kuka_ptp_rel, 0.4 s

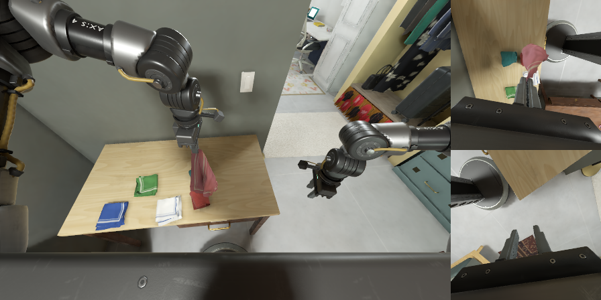R joints 94 55 -118 132 -70 -15 89, 357 -339 1061, 1 0 -100, 97 -26 1, 31. L joints 116 15 -108 118 -69 17 97, 434 103 1231, 1 0 -100, -100 9 -1, 2. Torso joints 940. Base. Head 0 52. Camera 115 1 1630, 62 0 -79, 0 -100 0

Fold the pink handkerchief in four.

R: PTP_REL {A1 0.46, A2 0.71, A3 -0.22, A4 3.24, A5 -0.62, A6 -1.51, A7 2.38}
L: PTP_REL {A1 0.88, A2 0.43, A3 1.13, A4 3.59, A5 0.01, A6 -0.60, A7 3.29}
L: GRIP(0.0)
SET_base({forward 90.2, left 0.0, turn_left 0.01})
